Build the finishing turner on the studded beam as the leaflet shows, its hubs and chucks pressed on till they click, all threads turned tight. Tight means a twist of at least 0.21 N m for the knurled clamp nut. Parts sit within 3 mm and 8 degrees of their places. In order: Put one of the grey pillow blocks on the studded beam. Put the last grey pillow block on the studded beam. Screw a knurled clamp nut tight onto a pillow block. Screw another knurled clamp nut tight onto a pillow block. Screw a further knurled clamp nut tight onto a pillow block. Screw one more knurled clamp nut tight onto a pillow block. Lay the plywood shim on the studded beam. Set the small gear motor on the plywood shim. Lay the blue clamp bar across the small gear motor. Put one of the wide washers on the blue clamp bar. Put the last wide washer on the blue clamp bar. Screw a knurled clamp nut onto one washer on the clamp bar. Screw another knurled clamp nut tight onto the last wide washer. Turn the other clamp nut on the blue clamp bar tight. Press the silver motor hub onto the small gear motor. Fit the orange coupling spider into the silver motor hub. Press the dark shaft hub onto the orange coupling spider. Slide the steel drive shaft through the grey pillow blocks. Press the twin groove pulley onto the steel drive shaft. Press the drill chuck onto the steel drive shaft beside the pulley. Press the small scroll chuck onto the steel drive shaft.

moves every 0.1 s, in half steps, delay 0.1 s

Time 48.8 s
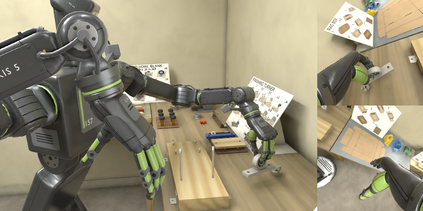C517 R479561353466594505593534486096t515488623i521606624m504606625r487607622l472604602e404534333 L579615470501600499455501589013t515467624i524440626m507439625r490460558l479460553e520582549

L426458552501516502500r499499499l500499498e465460570
L423464556501516502500
L419472557501516502500
L416480560501518502500r500499499
L414484560498518501500
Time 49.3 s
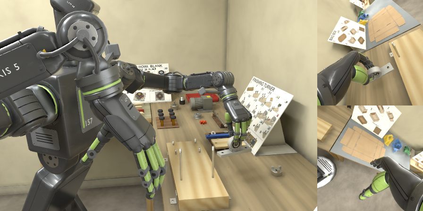C517 R479561353466594505593534486096t515488623i521606624m504606625r487607622l472604602e404534333 L558606485501600500470500595013t515467624i524440626m507439625r490458557l478459551e506568570

L414488560498516501500
L414496560501518502500
L415502558501516502500e431364522
L421508556500514500500e432398511
L425514555500514500500e433428508
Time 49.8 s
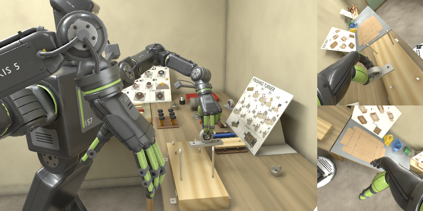C517 R479561353466594505593534486096t515488623i521606624m504606625r487607622l472604602e405534333 L535606501501600500485500599013t515467624i524440626m507439625r490458556l478459551e487533580

L435522548501512502500e449456505
L451526536501508502500e467476502
L469522522501506502500
L485514511
L495504504500500500500
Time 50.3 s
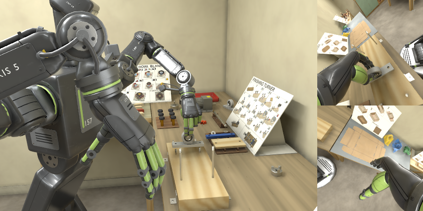C517 R479561353466594505593534486096t515488623i521606624m504606625r487607622l472604602e405534332 L523612510500600500493500600013t515467624i524440626m507439625r490458556l478459551e479527581

hold
hold
hold
L502500499
L504504499500498500500
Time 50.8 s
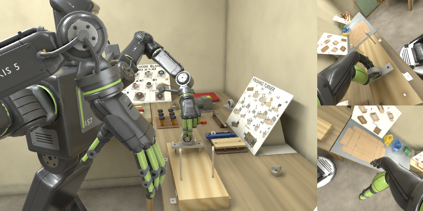C517 R479561353466594505593534486096t515488623i521606624m504606625r487607622l472604602e405534333 L522613511500600500493500600013t515467624i524440626m507439625r490458556l478459551e479527581

L501506497
L499508498
L498508501
L498508501
L497508499
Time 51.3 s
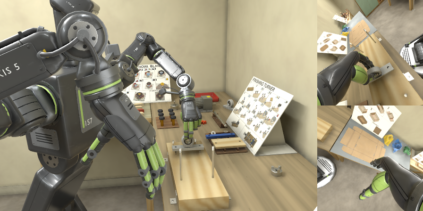C517 R479561353466594505593534486096t515488623i521606624m504606625r487607622l472604602e405534333 L523616511500600500492500600013t515467624i524440626m507439625r490458556l478459551e481529581

L497506499
L498506501
L498508501
L498508501
L498508501
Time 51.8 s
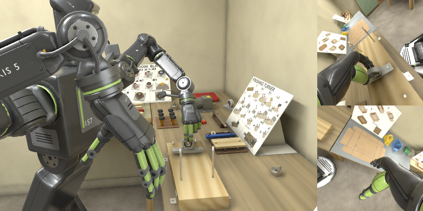C517 R479561353466594505593534486096t515488623i521606624m504606625r487607622l472604602e405534333 L523619511500600500492500600013t515467624i524440626m507439625r490458556l478459551e482530581

L496508499
L498496501
hold
hold
hold
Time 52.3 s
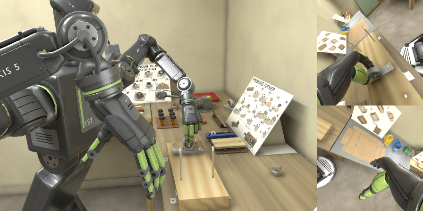C517 R479561353466594505593534486096t515488623i521606624m504606625r487607622l472604602e405534333 L523619511500600500492500600013t515468624i523440626m507439625r490458556l478459551e482530581

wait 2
L497500499
L497506499
L496510501
L498496501
hold
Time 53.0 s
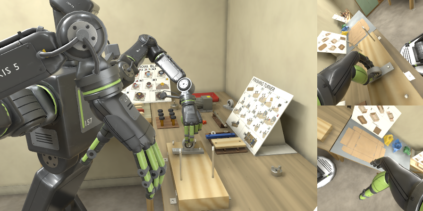C517 R479561353466594505593534486096t515488623i521606624m504606625r487607622l472604602e405534333 L523620511500600500492500600013t515468624i524440626m507439625r490458556l478459551e483531581

hold
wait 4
L498496501499500498500
L497494499
hold
L498494501501500497500
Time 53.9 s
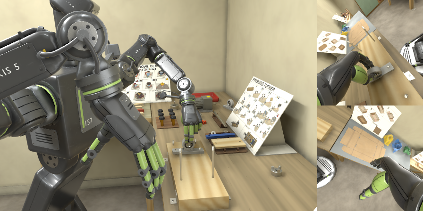C517 R479561353466594505593534486096t515488623i521606624m504606625r487607622l472604602e405534333 L523619510501600499492501600013t515468624i524440626m507439625r490458556l478459551e482530581

L496494501
L496496501499502498500
hold
hold
hold
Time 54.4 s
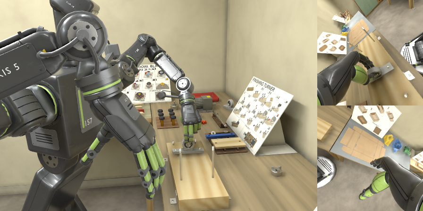C517 R479561353466594505593534486096t515488623i521606624m504606625r487607622l472604602e405534333 L523619511502600500493501600013t515468624i524440626m507439625r490458556l478459551e482530581

L499500498
L497504499
L498506501
L498506501
hold
hold
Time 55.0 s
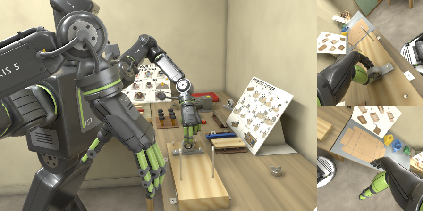C517 R479561353466594505593534486096t515488623i521606624m504606625r487607622l472604602e405534333 L523621510502600499493501600013t516468624i524440626m507440625r490458556l478459551e483531581

hold
Lt501487497i499507498m499506498
Lt500496499i500502499m500502499
Lt500501500i500499500m500499500
L500498500t500503500i500497500m500496500
Lt500505500i500494500m500494500
Lt500513500i500486500m500487500r500502503l501502503
L498496501t500510500i500489500m500490500r500502506l500502505
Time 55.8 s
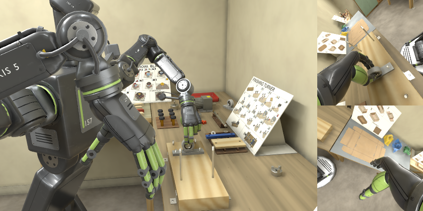C517 R479561353466594505593534486096t515488623i521606624m504606625r487607622l472604602e405534333 L523620510502600500493501600023t516473624i524435626m507434625r490458556l478459551e483531581

L497490499r500501505l500501504
L497476499t499501500r500500503l500500502
L498462501r500500502l501500502
L498460501r500500502
L498470501r500500502l500500502
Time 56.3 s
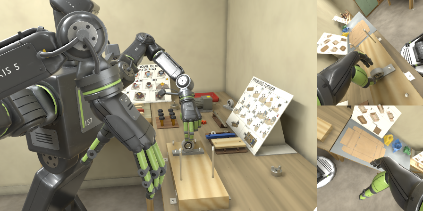C517 R479561353466594505593534486096t515488623i521606624m504606625r487607622l472604602e405534333 L523614510502600500493501600040t515481624i524425626m507426625r490460563l479461557e479528581

L498484501r500500502l500500502
Lr500500502
L500498500l500500501
Lr500500501l500500501
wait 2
L506494498500498500500
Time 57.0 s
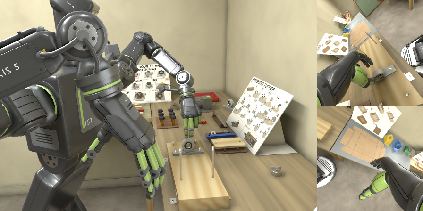C517 R479561353466594505593534486096t515488623i521606624m504606625r487607622l472604602e405534333 L523612510502600500493501600040t515481624i524425626m507426625r490460566l478461559e478527581

L518490497500494500500
L536486493500488500500
L553486490500482500500
L565488488500476500500
L572492488500470500500
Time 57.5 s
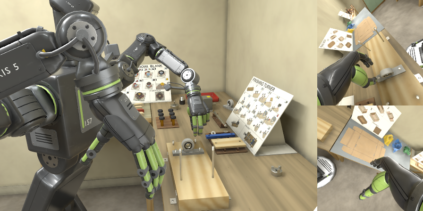C517 R479561353466594505593534486096t515488623i521606624m504606625r487607622l472604602e405534333 L532609509502600500482500598040t515481624i524425626m507426625r490460566l478461559e482529581

L574496487500468500500e539522492
L574498487500470500500e541532491
L576500487500470500500e541544491
L576504487499468498500e539568492
L573508485499468498500
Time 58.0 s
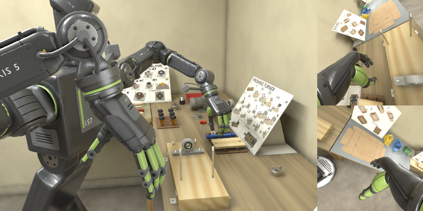C517 R479562353466594505593534486096t515488623i521606624m504606625r487607622l472604602e405534333 L553609505500600501455500589040t515481624i524425626m507426625r490460566l478461559e493538579

L572510488499470498500
L564516490500472500500
L555520489500476500500
L537518491501486497500
L517512495501494497500
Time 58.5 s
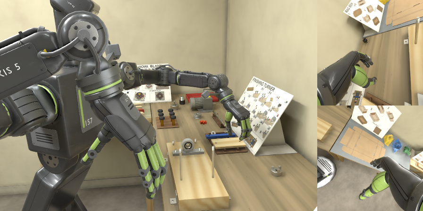C517 R479561353466594505593534486096t515488623i521606624m504606625r487607622l472604602e405534333 L572614502500600500433500575040t515481624i524425626m507426625r490460566l478461559e501566574

L506506498
hold
L497498499
hold
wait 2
B500502501
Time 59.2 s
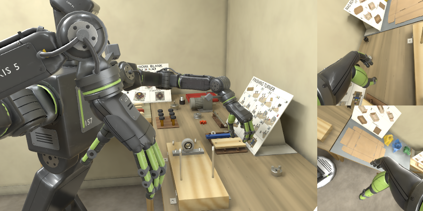C517 R479561353466594505593534486096t515488623i521606624m504606625r487607622l472604602e405534333 L573615502501600500432500574040t515481624i524425626m507426625r490460566l478461559e503570572

B501507505
B501515510
B501523516
B502531521
B503538526
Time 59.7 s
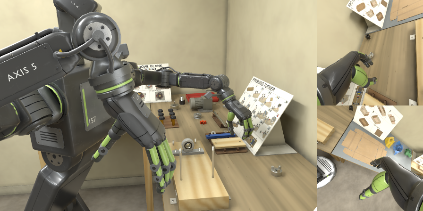C517 R485562358466594505593534488096t515488623i521606624m504606625r487607622l472604602e411534337 L575615510501600501430500572040t515481624i524425626m507426625r490460566l478461559e503570579

B503544530
B502549533
B502554536
B502558539
B503560541
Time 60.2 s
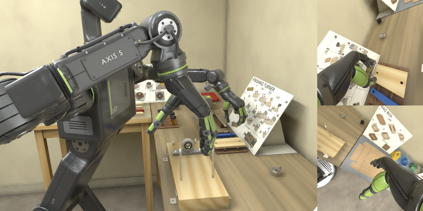C517 R509562389466594500594534500096t515488623i521606624m504606625r487607622l472604602e438534359 L580615550501600500422500563040t515481624i524425626m507426625r490460566l478461559e500570610

B503561542
B503561542
B502562542
B502560540
B502557539
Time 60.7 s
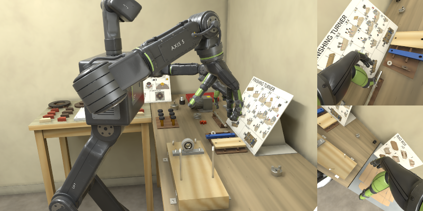C517 R534562434466594495593534514096t515488623i521606624m504606625r487607622l472604602e469534392 L579616605500600500413500550040t515481624i524425626m507426625r490460566l478461559e490570650

B503553537
L497496497 B503549533
B502544529
B502536525
B502530521
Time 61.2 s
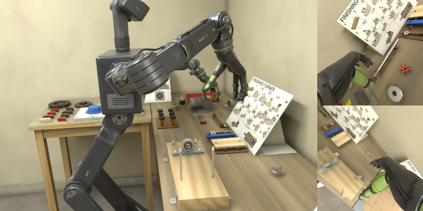C517 R550561475467594490590534527096t515488623i521606624m504606625r487607622l472604602e491534424 L571616650500600500407500538040t515481624i524425626m507426625r490460566l478461559e477570683

B501523516
B501515510
B501507505
hold
hold
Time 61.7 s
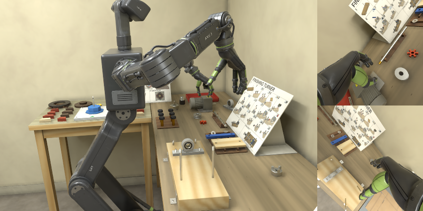C517 R554561491468594488588534532096t515488623i521606624m504606625r487607622l472604602e498534437 L566615667500600500405500533040t515481624i524425626m507426625r490460566l478461559e471570695

hold
hold
hold
hold
hold
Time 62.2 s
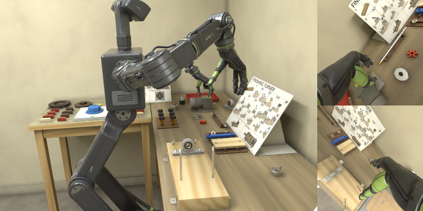C517 R554561491468594488588534532096t515488623i521606624m504606625r487607622l472604602e498534437 L566615666500600500406500533040t515481624i524425626m507426625r490460566l478461559e471570695

hold
L507492502500496500500
L519486509500492500500
L537486518500484500500
L554486525499478498500
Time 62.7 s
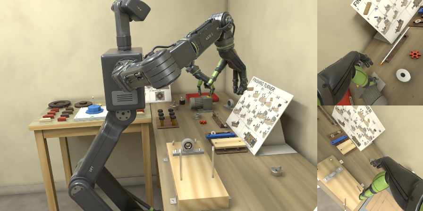C517 R554561491468594488589534532096t515488623i521606624m504606625r487607622l472604602e498534437 L568614667500600500405500530040t515481624i524425626m507426625r490460566l478461559e473572694

L565490528500474500500
L570494528500470500500
L574498527502468499500
L574502529502468499500
L572508530501468497500
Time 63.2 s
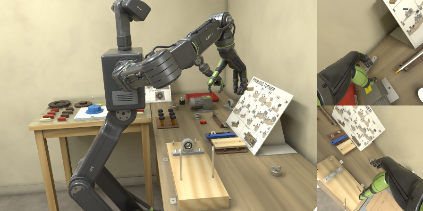C517 R554561491468594488588534532096t515488623i521606624m504606625r487607622l472604602e498534437 L587613675500600499400500505040t515481624i524425626m507426625r490460566l478461559e489581687

L572512530501468497500
L570520528502468499500
L565526528501468497500
L551534524501474497500
L535536518502480499500
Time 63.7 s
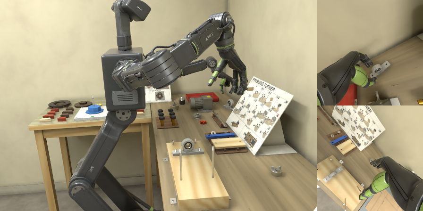C517 R554561491468594488589534532096t515488623i521606624m504606625r487607622l472604602e498534437 L607618683500600499403500475040t515481624i524425626m507426625r490460566l478461559e508583675

L518528511502488499500
L506518506501494497500
hold
hold
L498498501
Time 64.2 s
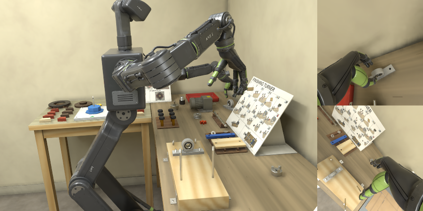C517 R554561491468594488589534532096t515488623i521606624m504606625r487607622l472604602e498534437 L612624686501600499406500465040t515481624i524425626m507426625r490460566l478461559e514583670

hold
hold
L497502499
L497508499
L498516501
L498520501
